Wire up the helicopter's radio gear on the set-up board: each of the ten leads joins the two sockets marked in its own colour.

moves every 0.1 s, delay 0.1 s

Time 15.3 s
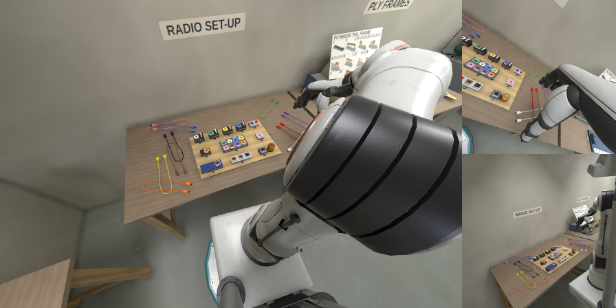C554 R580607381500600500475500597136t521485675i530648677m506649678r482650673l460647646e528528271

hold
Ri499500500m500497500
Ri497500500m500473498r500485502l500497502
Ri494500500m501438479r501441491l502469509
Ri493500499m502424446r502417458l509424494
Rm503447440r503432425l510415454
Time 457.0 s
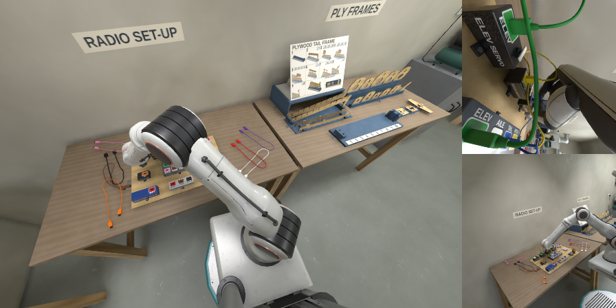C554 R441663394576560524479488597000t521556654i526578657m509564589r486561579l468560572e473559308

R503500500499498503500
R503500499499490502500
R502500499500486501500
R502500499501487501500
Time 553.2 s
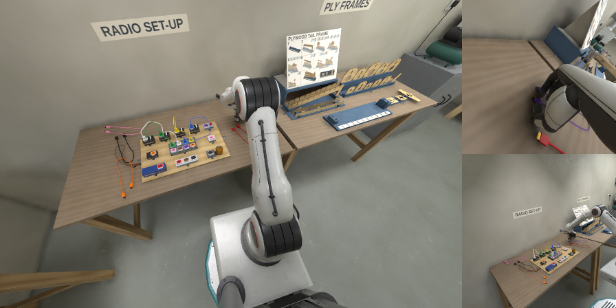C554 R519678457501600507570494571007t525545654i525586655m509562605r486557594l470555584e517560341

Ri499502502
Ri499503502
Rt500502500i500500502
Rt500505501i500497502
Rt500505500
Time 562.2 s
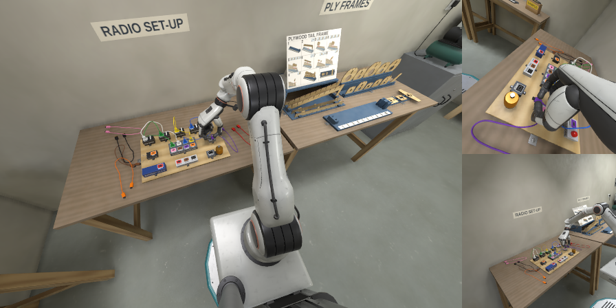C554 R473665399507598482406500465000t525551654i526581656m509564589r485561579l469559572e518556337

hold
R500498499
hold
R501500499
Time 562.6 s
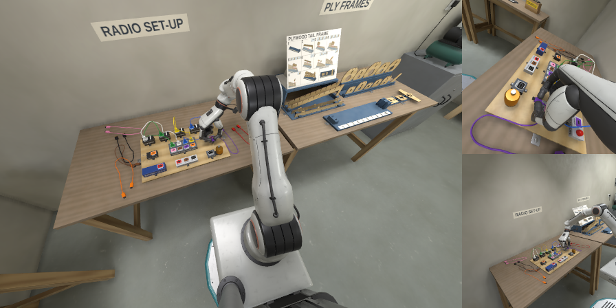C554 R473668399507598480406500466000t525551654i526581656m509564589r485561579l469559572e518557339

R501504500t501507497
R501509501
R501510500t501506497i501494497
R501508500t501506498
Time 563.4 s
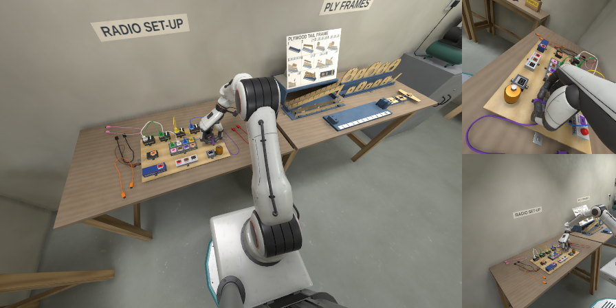C554 R473673400507598481406500466000t526551655i526581656m509564589r485561579l469559572e517560341

R500505501
R500506500
R500506499
R501506499
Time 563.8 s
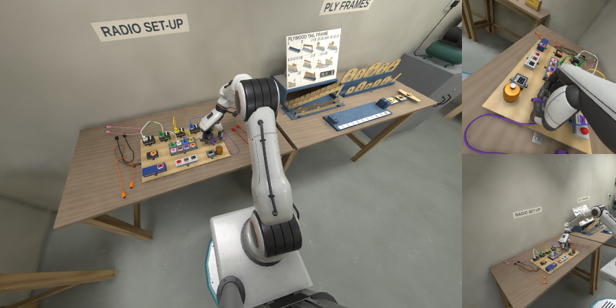C554 R473674401507598481406500466000t527551654i526581656m509564589r485561579l469559572e517560342

hold
R500506499t497505499i501494498
hold
hold
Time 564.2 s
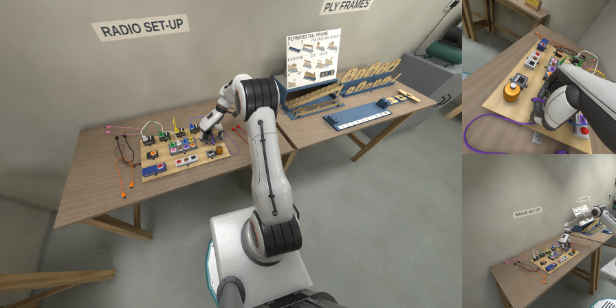C554 R473674401507598481406500466000t527551653i526581656m509564589r485561579l469559572e517560342

R500504499t499502500i501497499
R500503499t500500501i500499500
R500503500496500498500t500499500i500501500
R500504501492500497500
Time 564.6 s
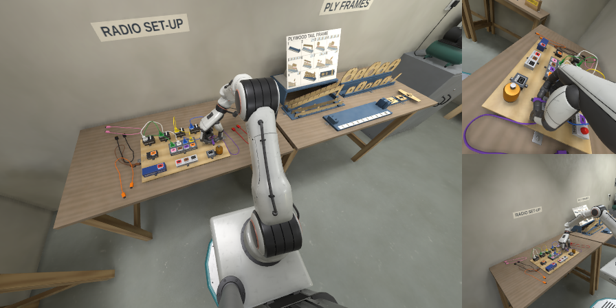C554 R473674401508598479406500466001t528550653i526581656m509564589r485561579l469559572e517561343

R500505501494500498500
R500504500
Rt499501500
hold
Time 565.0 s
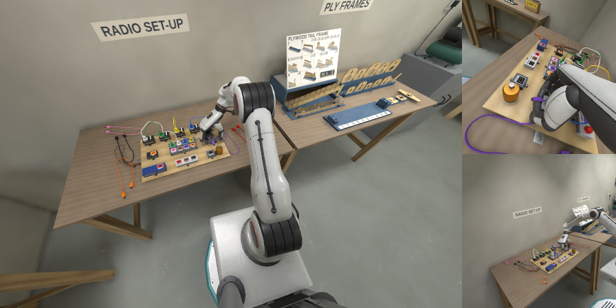C554 R473675401509596474406500466002t528550653i526582655m509564589r485561579l469559572e516565345

hold
Rt497508498i501494498m500498514r500496513l501497511
Rt498516493i502486493m500498510r500497509l501497508
Rt500523489i504480489m500500503r500500503l501499503
Rm500500496r500501496l501501497
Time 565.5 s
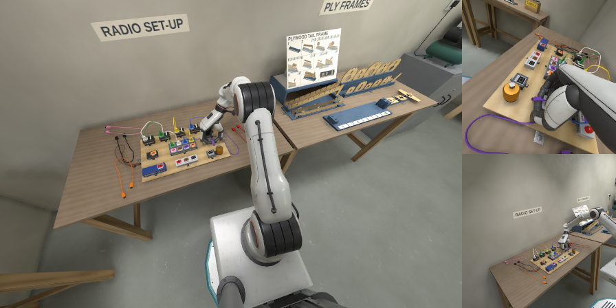C554 R473675401509596474406500466000t527552653i526581655m509562598r485558588l469556579e516565345

R500499500m500500496r500501496l501501497
R500497499m500500496r500501496l501501497
R500491498i504480489m500500496r500501496l500501497
R501484496m500501496r500501496l500501497
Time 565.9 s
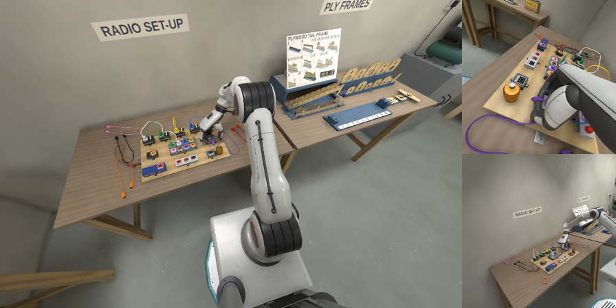C554 R473674400509596474406500466000t527553653i526581655m509562593r486559583l470558575e517564344

R501477495
R500472497t501521489m500502498r500502498l500501498
R498464501502500501500
R497454505506500503500
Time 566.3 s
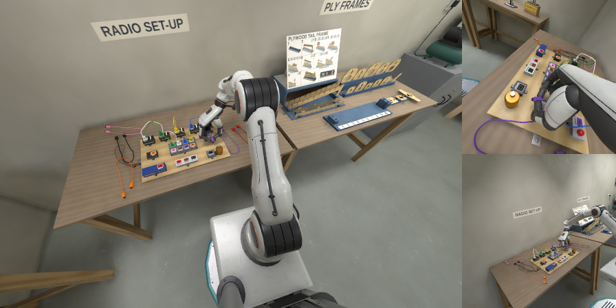C554 R473662400509597476406500466000t526553653i527581656m509564590r486561580l469559572e517558339

R496452510512501505500
R495459516518502508500
R494470520522502510500
R493481523523502510500
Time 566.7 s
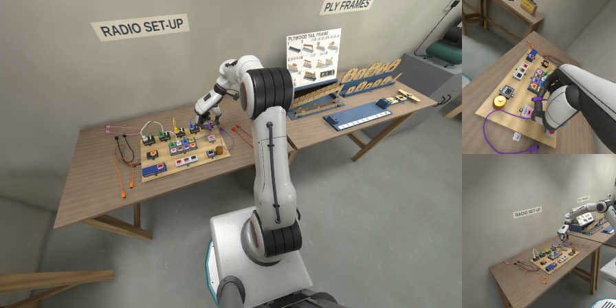C554 R470644408497600501405498468000t525553653i527581656m509564589r486561580l469559572e521546328

R492490522522502510500
R492496521521501509500
R493500520520501509500
R494503518519501508500
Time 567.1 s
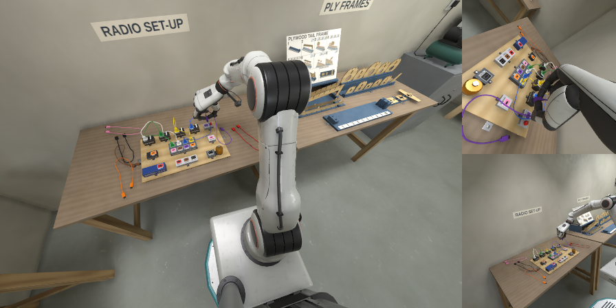C554 R466641418486595528405495469000t525553653i527581656m509564589r486561580l469559572e523542322

R495506517517502507500
R495508515516502507500
R495510514515501507500
R495512513514501506500
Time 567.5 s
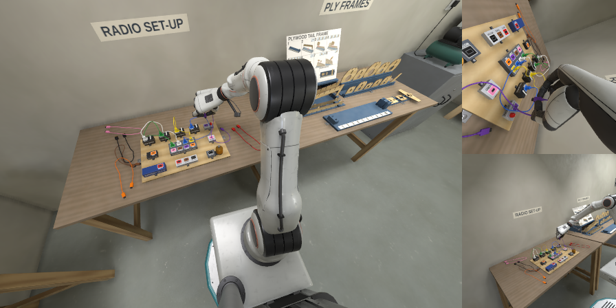C554 R462644427477583551405492469000t525553653i527581656m509564589r486561580l469559572e524541319

R496515512513501506500
R496518510512501506500
R497523510511501505500
R497529508509501504500
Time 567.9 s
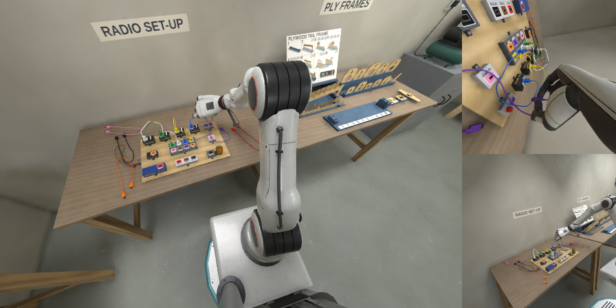C554 R460651434471568567405490469000t525553653i527581656m509564589r486561580l469559572e523544325

R498530505506500502500
R499526502
R500518500
hold
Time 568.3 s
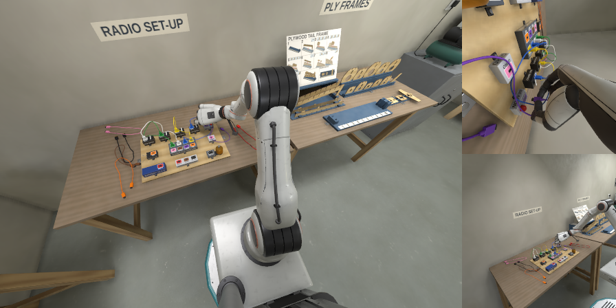C554 R459662436470564571406490469000t525553653i527581656m509564589r486561580l469559572e522549331

hold
hold
hold
R500501501493500498500
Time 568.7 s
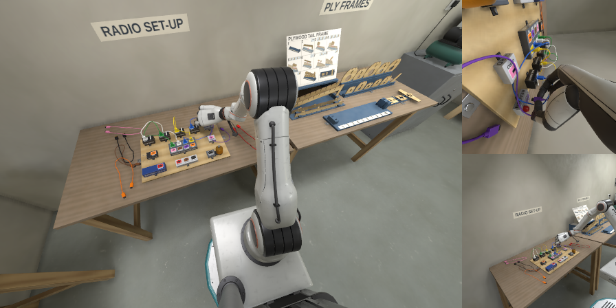C554 R459663436470564571405490469000t525553653i527581656m509564589r486561580l469559572e522549331

R500503502486500496500
R500503502487499496500
R501503501490499497500
R501503500495500498500
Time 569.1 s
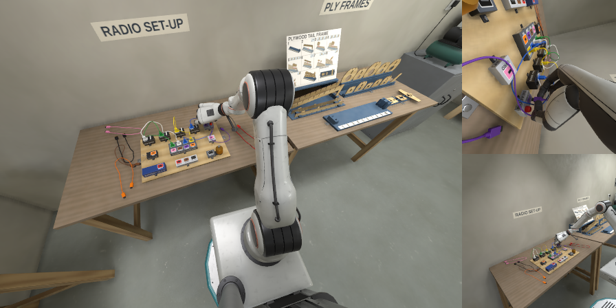C554 R459665437473576559405490470000t525553653i527581656m509564589r486561580l469559572e521551333

R501502499
R501503498500500500500
R501503499
R501503500
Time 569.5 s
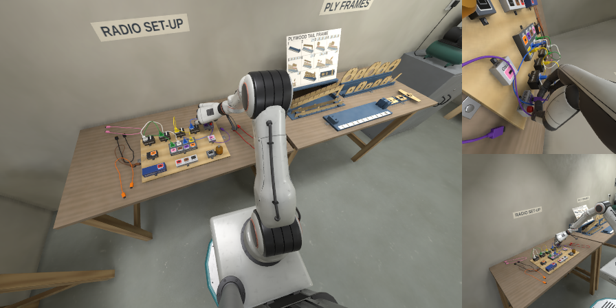C554 R459666437474578557405490470000t525553653i527581656m509564589r486561580l469559572e521552334

hold
hold
R500500499
R500498499
R500496499
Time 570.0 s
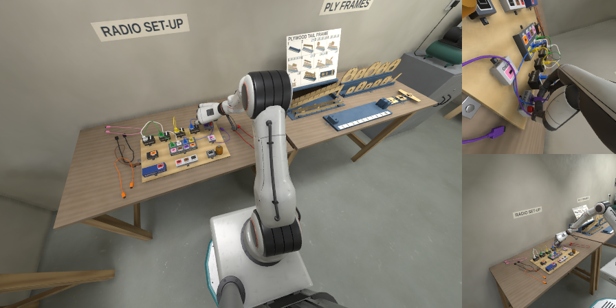C554 R459666437474578557405490470000t525553653i527581656m509564589r486561580l469559572e521552334

R500495499
R500496500
R500499501
R500501501
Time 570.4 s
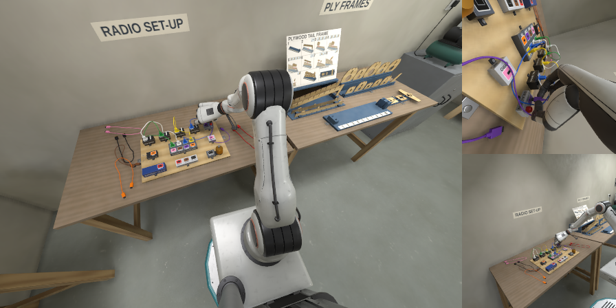C554 R459665437474578557405490470000t525553653i527581656m509564589r486561580l469559572e521552334

R500502500
R501503500
R501503499
R501503499
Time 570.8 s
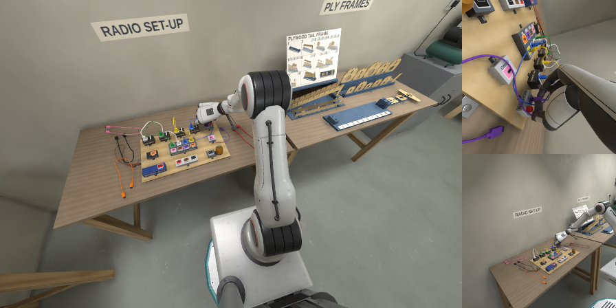C554 R459666437474578557405490470000t525553653i527581656m509564589r486561580l469559572e521552335

hold
R501503499
hold
hold
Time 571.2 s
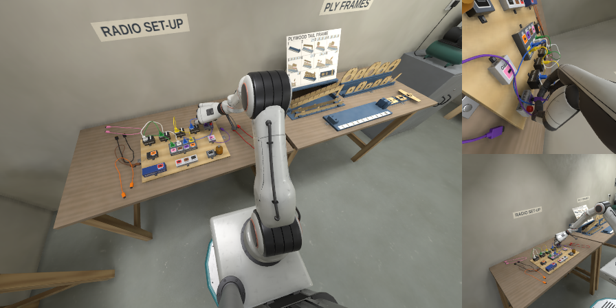C554 R459666437474578557405490470000t524553653i527581655m509564589r486561580l469559572e521553335

R500501499
R500498499
R500496499
R500495499
